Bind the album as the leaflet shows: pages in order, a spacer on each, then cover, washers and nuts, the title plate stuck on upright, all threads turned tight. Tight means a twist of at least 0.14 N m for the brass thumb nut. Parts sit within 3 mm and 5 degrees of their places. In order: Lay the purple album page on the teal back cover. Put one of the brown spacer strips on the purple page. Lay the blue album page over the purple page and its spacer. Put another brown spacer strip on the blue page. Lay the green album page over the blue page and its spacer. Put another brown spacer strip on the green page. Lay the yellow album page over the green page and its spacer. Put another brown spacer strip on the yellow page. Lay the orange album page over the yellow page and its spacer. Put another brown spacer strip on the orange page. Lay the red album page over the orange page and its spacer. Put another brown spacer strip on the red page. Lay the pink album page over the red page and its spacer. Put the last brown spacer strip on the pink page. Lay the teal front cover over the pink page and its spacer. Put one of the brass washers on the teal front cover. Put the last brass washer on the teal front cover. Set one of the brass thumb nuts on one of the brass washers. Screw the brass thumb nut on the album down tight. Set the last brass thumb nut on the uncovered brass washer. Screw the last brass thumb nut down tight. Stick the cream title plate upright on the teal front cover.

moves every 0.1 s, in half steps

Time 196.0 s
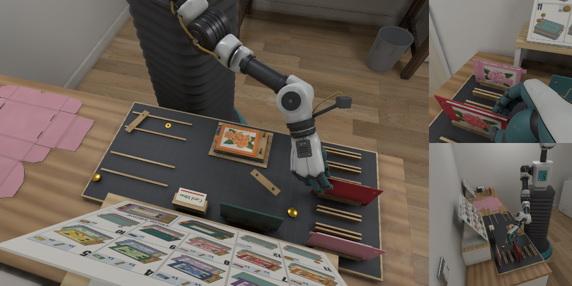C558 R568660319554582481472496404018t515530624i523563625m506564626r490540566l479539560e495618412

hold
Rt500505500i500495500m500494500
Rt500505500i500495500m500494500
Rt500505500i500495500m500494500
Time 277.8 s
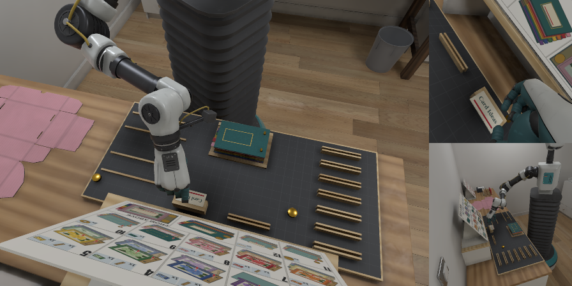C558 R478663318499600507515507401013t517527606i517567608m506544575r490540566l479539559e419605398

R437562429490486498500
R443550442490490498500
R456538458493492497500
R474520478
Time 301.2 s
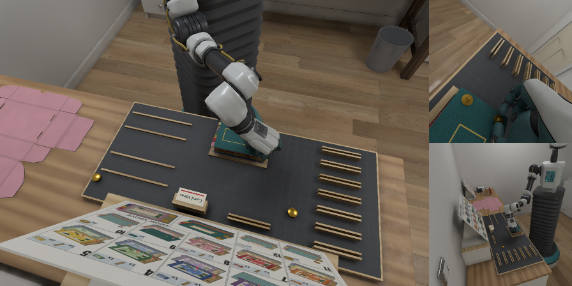C558 R531670346501600499596499473005t518532607i519559608m506544565r490542557l478541552e482627425

hold
R501498503
hold
R502500501
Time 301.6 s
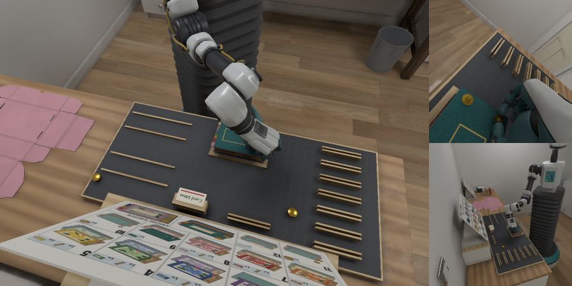C558 R531670346501600499596499473005t518531607i519559608m506544565r490542557l478541552e482627425

R502502501502500501500
R502504501
hold
hold
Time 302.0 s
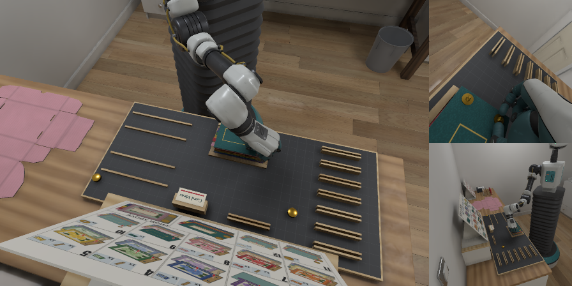C558 R531671346500600500596500473005t518531607i519559608m506544565r490542557l478541552e482626424

hold
Rt499501499i500496498
Ri500499500
Rt500499500i500501500
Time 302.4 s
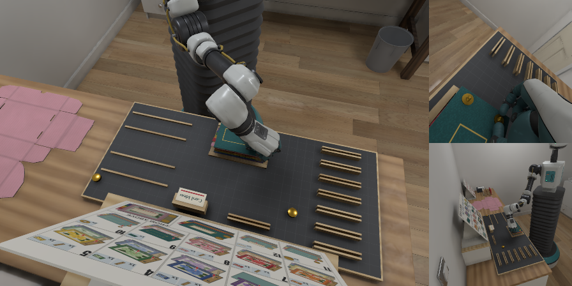C558 R531671346500600500596500473005t517531607i519559608m506544565r490542557l478541552e482626424

Rt500497500i500503500
Rt500494500i500506500
Rt500496500i499509500m500499504r500500503l501498502
Ri499508500m500500506r500500504l501498505
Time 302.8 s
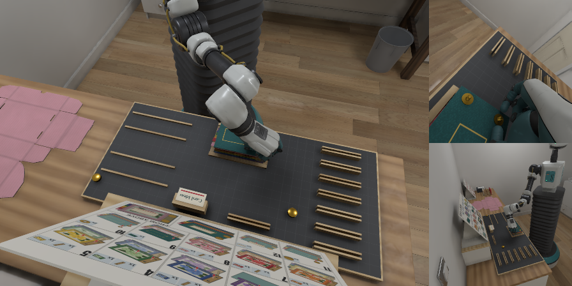C558 R531671346500600500596500473014t517526607i518566608m506544567r490542559l479540553e482626424

Ri498506500m500499507r500499503
Ri499501500m500500505r500497504
R501492503i500498500m500500503r500498504l500500502
R501486503m500500502r500499504l500500502
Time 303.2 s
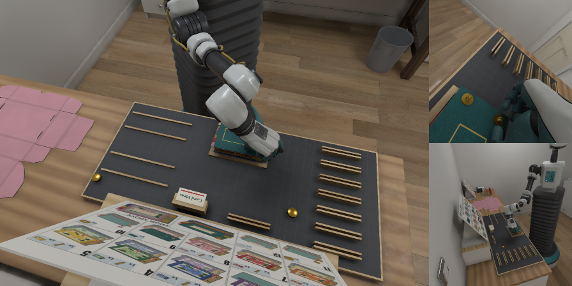C558 R531671346500600500596500473014t517526607i517568608m506544573r490540564l479539557e482626424

R501476503
R500468504r500500502l500500502
R501464503
R501466503
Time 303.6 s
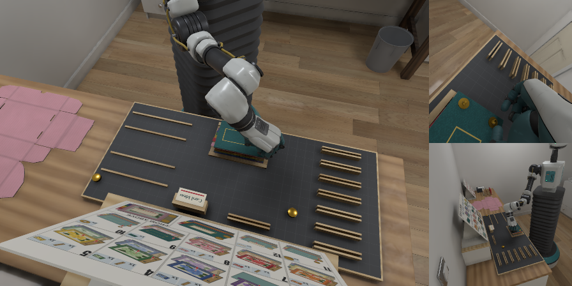C558 R531666346500600500596500473014t517526607i517567608m506543574r490540566l478539560e482626424

R499476502
hold
hold
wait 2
Rt500498504i499504506m500500504
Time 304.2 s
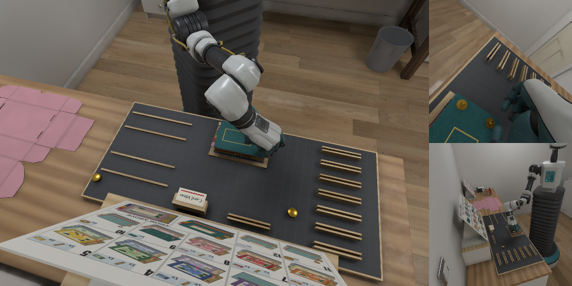C558 R531664346500600500596500473014t517526607i517567608m506543574r490540566l478539560e482626424

Rt500488513i500516515m499505522
Rt500474517i501529516m498528543
Rt500470512i503531508m498552543
Rt500475504i505517502m499554526
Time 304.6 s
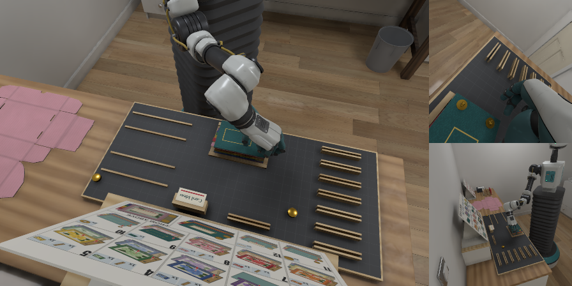C558 R531664346500600500596500473079t517497625i519601625m504581623r490540566l478539560e482626424

Rt498487499i506506500m503533506
Rt498494499i504503500m502516500
hold
hold
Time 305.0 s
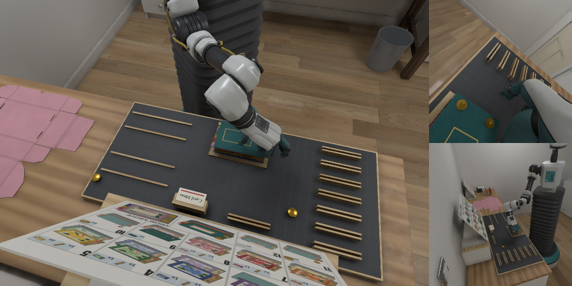C558 R531664346500600500596500473096t516488623i523604625m506606625r490540566l478539560e482626424

R481490495500504500500t499506501i500494500m500493500
R458484486500506500500t499513501i500488500m500488500
R427480477500510500500t500515501i500488500m500488500
R409482475500510500500t500512500i500489500m500488500
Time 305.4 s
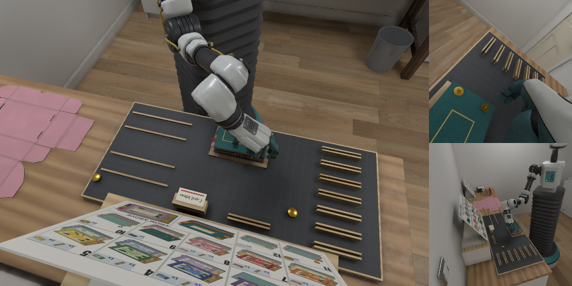C558 R524662343500600500595500469078t515500625i523592625m506595625r490540566l478539560e477626422

R395486478500512500500t500512500i500487500m500488500
R389494482502512501500t500513500i500488500m500488500
R389502488502512501500t500512500i500488500m500488500
R390508491502512501500t500510500i500495500m500489500
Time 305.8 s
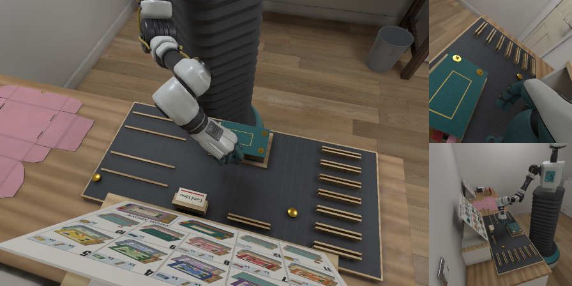C558 R500661339500600501592500461045t515517625i523576625m506578625r490540566l478539560e459627421

R390512493502512501500t500502500i500495500m500495500
R390514493502512501500t500502500m500496500
R388512492502512501500t500503499i500497499m500498499
R388510490500514500500t501516497i500492499m500491498r500500498l501501498
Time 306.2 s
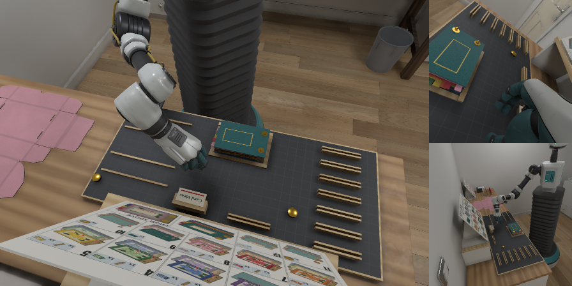C558 R479664337500600502589501454036t515521624i523572625m506572625r490540566l478539560e440624422

R387506488500514500500t500505499i500497499m500497499r500500499l501500500
R387504488500514500500t501513497i499493499m500494498r500501498l500501498
R387502488500514500500t499492502i500504501m500504502r500500501l500500501
R388504490500514500500m500505502
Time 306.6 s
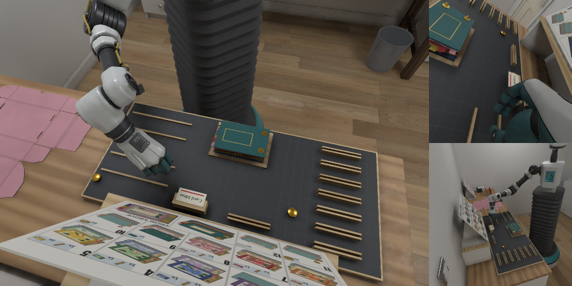C558 R459666335500600502584501446021t516531623i523567624m506568624r490540565l479540558e423617423

R388504492498516499500
R390506493498516499500
R389508495497516501500
R391508495499516502500
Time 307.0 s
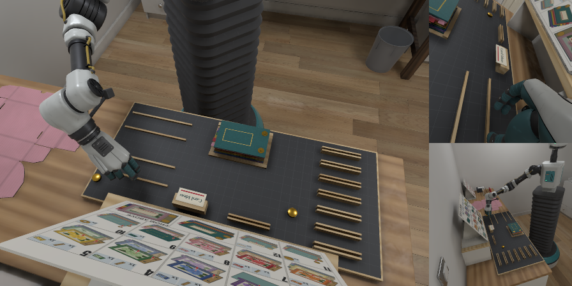C558 R438667333501600501578500438036t514521625i523572625m506573626r490540566l479539560e411608425

R390508497499516502500
R394506497497516501500
R409504498497514501500
R432502500497510501500
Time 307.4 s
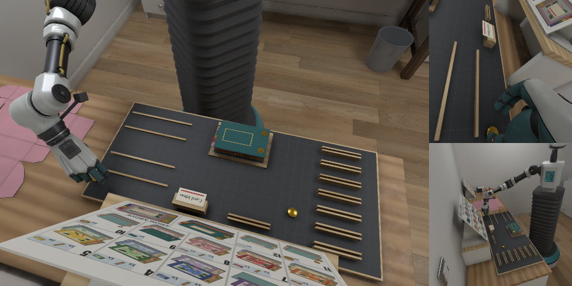C558 R417669332501600500571500430036t514521625i523572625m506573626r490540566l479539560e406601425

R463498501499506502500
hold
hold
hold
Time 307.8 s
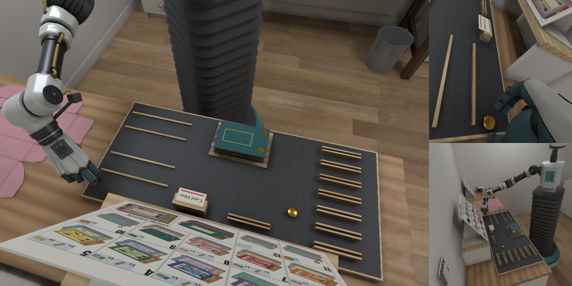C558 R412670332500600500569500428036t514521625i523572625m506573626r490540566l479539560e405600424

hold
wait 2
R506496502
hold
R503496503
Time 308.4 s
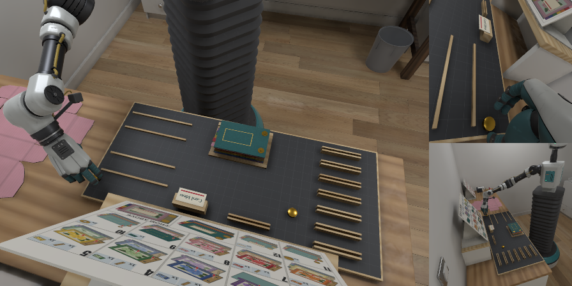C558 R412670332500600500569500428036t514521625i523572625m506573626r490540566l479539560e406600424

hold
hold
R501504503
R502514501
R504522501
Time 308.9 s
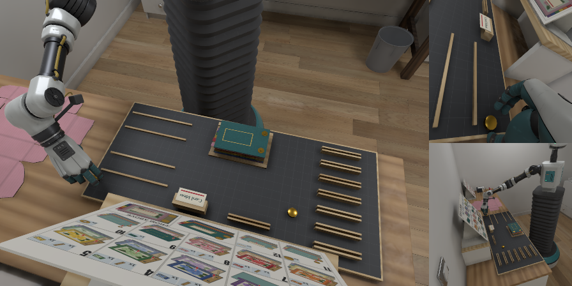C558 R412672332500600500569500428036t514521625i523572625m506573626r490540566l479539560e407601424

R502524501
R503522503
R503518503
R503512503
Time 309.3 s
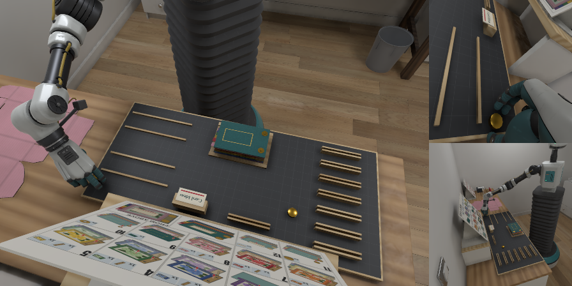C558 R412677332500600500569500428036t514521625i523572625m506573626r490540566l479539560e410604423

R501506503
R501500503
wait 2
Ri501501500m501500500
Rt501507500i500495500m500495500
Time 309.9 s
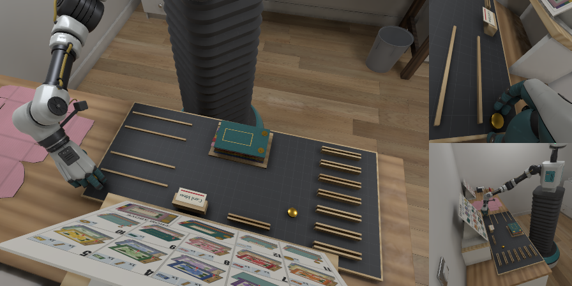C558 R412677332500600500570500428036t514521625i524572625m506572625r490540566l479539560e411605422

Rm500495500
Rt500507500m500495500
Rt500502499i500494500m500495500
Ri500493500m500495500
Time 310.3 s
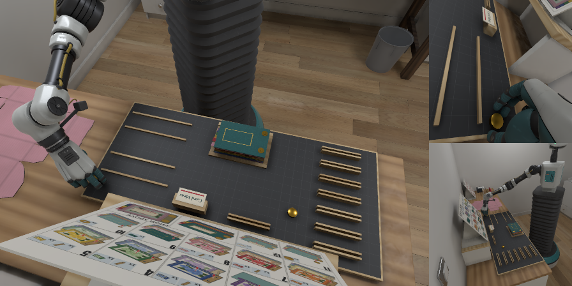C558 R412677332500600500569500428030t515524625i524570626m506566625r490540566l479539560e411605422

R500502504i500492499m500495500
Ri500491499m500495500
Ri499490499m500495500
Rm500495500
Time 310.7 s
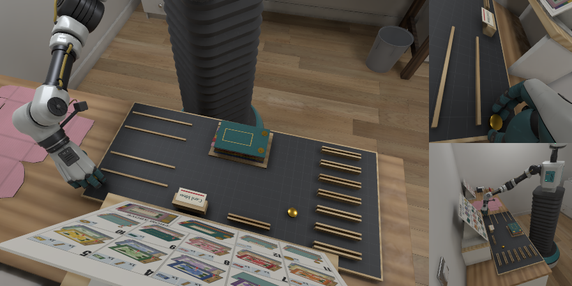C558 R413677331500600499569499428024t515525624i525566627m506560626r490540566l479539560e411605422

Ri499490499m500500499
Ri499489498m500501499
Ri499489499
Ri499489498
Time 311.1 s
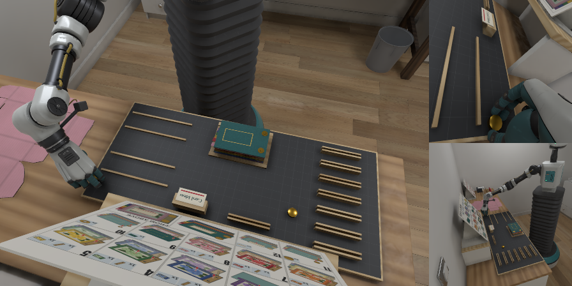C558 R413677331501600499569499428021t515524624i524561627m506560625r490540566l479539560e411605422

Rt501504500i499494498m500499500
Rt501510498i498493497m500497499r500500498l500500498
Rt502516496i498491496m500494498r500500497
Ri498489496l501500497
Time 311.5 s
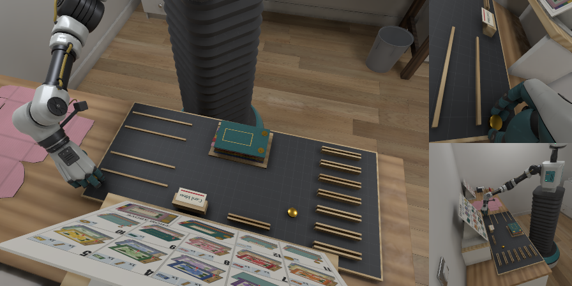C558 R413677331500600499569499428019t515526624i524560627m506560625r490540565l479539558e411605422

Rt501514497i498487496m499493498r500500497
Rm499493497r500500497l501501498
Rr500500497l500500498
Rt502514496i497488496r500500497l500500498
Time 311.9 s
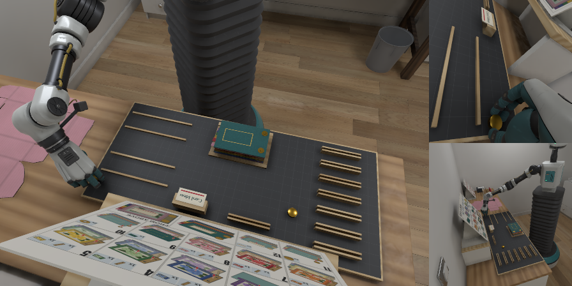C558 R413677331500600499569499428017t514527624i525559627m506559625r491540561l479540555e411605422

hold
R499502508r500501497l500501498
R499498508
R499494508
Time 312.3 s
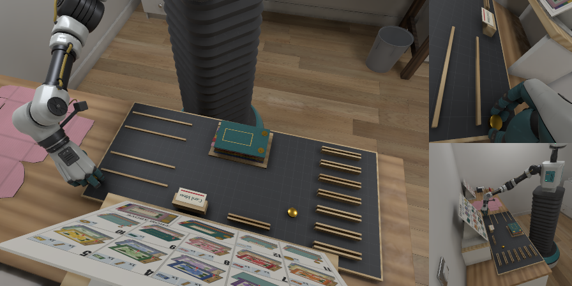C558 R413677331500600500569500428017t514527624i525559627m506559625r491541558l479540553e411605422

R499484508r499501499l500501498
R500474504
R501466503
R503468503m500495498r500501499
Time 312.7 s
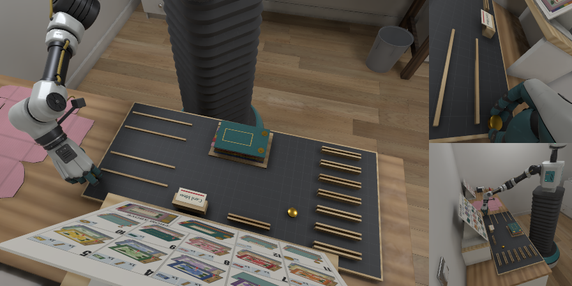C558 R412674332500600500569500428017t514526624i525559627m506558624r490541557l478541551e408603423

R503476503
R503488503
hold
hold
hold
